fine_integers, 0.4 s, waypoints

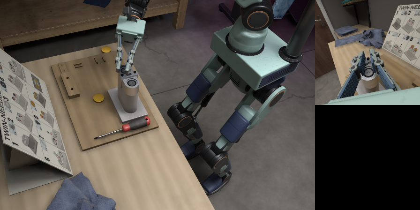R 514 -83 996, 62 75 -25, 78 -61 10, 16. Camera 959 657 1851, -41 -49 -77, -83 55 9
51365,-8299,99611,-19154,-10318,-15569,1607

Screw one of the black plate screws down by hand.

51359,-8107,100739,-16907,-20883,-16312,1607
